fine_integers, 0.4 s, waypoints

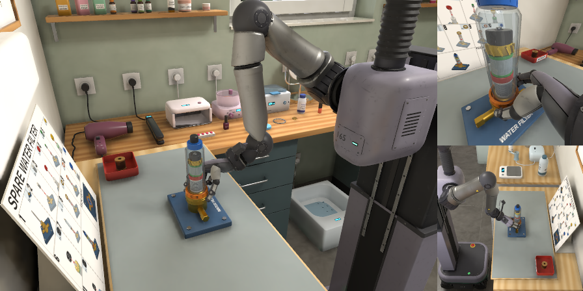R 461 -130 70, 62 41 -67, 54 -84 -1, 51, tips 10 6 104, 19 69 105, 4 70 105, -8 35 48. Base. Camera 653 501 533, -33 -83 -45, -93 37 -1
46074,-12957,6987,-25656,-7438,-11383,5106,966,588,10427,1912,6946,10520,446,6962,10514,-805,3507,4756,0,0,0

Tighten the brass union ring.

46072,-12452,6951,-29646,5576,-13174,3662,1788,3004,10119,1873,6100,10444,440,5878,10317,-905,3603,4658,19,14,-1
